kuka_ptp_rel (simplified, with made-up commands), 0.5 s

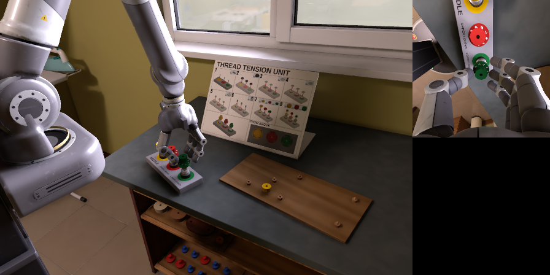R joints -1 27 -1 137 -2 18 7, 420 -1 867, 1 0 -100, 97 -24 1, 33, tips 0 -29 176, 30 27 178, 0 27 178, -30 26 178. Torso joints 800. Camera -31 -678 1406, 54 66 -51, 74 -67 -9

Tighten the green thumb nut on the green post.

PTP_REL {A1 12.32, A2 0.72, A3 13.33, A4 -0.18, A5 -22.98, A6 1.53, A7 -42.28}
GRIP(32.8)
